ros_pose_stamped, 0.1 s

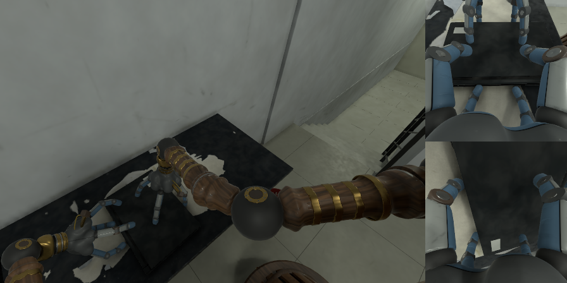R 719 213 791, 0 27 -96, 71 68 18, 188, tips 0 -98 182, 109 0 179, 0 109 179, -94 10 183. L 719 404 812, 1 -81 -59, -69 -42 58, 127, tips 0 80 179, 80 0 179, -1 -66 180, -76 1 179. Camera 242 340 1620, 52 -45 -72, -65 -76 1
right_pose: {position: {x: 0.7194, y: 0.2127, z: 0.7907}, orientation: {x: -0.383, y: -0.914, z: -0.123, w: 0.053}}
right_gripper: {position: 0.1881}
right_thumb: {thumb_x: 0.0000, thumb_y: -0.0983, thumb_z: 0.1822}
right_index: {index_x: 0.1094, index_y: 0.0000, index_z: 0.1790}
right_middle: {middle_x: 0.0000, middle_y: 0.1094, middle_z: 0.1790}
right_ring: {ring_x: -0.0937, ring_y: 0.0097, ring_z: 0.1834}
left_pose: {position: {x: 0.7187, y: 0.4041, z: 0.8120}, orientation: {x: 0.826, y: -0.332, z: 0.172, w: 0.421}}
left_gripper: {position: 0.1267}
left_thumb: {thumb_x: 0.0000, thumb_y: 0.0801, thumb_z: 0.1791}
left_index: {index_x: 0.0798, index_y: 0.0000, index_z: 0.1787}
left_middle: {middle_x: -0.0007, middle_y: -0.0662, middle_z: 0.1796}
left_ring: {ring_x: -0.0758, ring_y: 0.0015, ring_z: 0.1790}

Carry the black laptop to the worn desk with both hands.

right_pose: {position: {x: 0.7186, y: 0.2149, z: 0.7921}, orientation: {x: -0.376, y: -0.916, z: -0.128, w: 0.055}}
right_gripper: {position: 0.1954}
right_thumb: {thumb_x: 0.0000, thumb_y: -0.1066, thumb_z: 0.1797}
right_ring: {ring_x: -0.0883, ring_y: 0.0096, ring_z: 0.1839}
left_pose: {position: {x: 0.7180, y: 0.4018, z: 0.8140}, orientation: {x: 0.819, y: -0.339, z: 0.177, w: 0.428}}
left_gripper: {position: 0.1123}
left_thumb: {thumb_x: 0.0000, thumb_y: 0.0796, thumb_z: 0.1783}
left_index: {index_x: 0.0801, index_y: 0.0000, index_z: 0.1787}
left_middle: {middle_x: 0.0089, middle_y: -0.0618, middle_z: 0.1786}
left_ring: {ring_x: -0.0820, ring_y: -0.0003, ring_z: 0.1789}
